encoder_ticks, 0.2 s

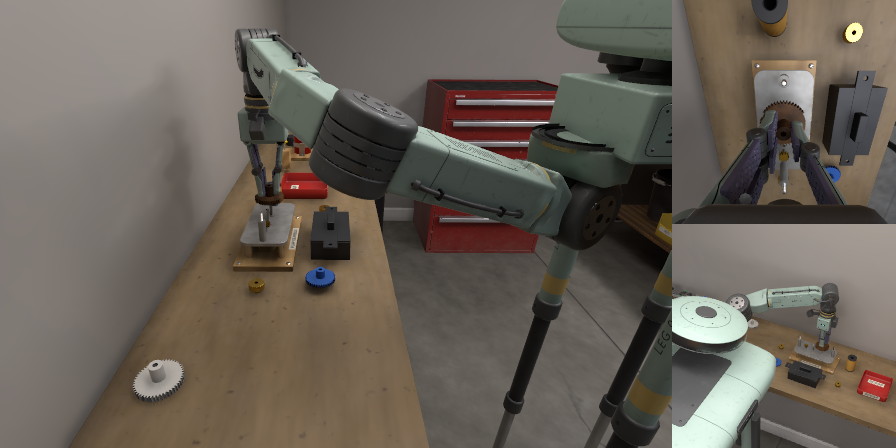R joints -27 109 79 92 -110 -100 22, 703 -191 121, 0 0 -100, -100 0 0, 15. Torso joints 609. Base. Camera 570 534 406, 0 -89 -46, -100 0 1
1738,3290,2944,3092,797,910,2296,15,609,0,0,2048

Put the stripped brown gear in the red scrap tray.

1764,3318,2937,3057,775,893,2296,8,610,0,0,2048
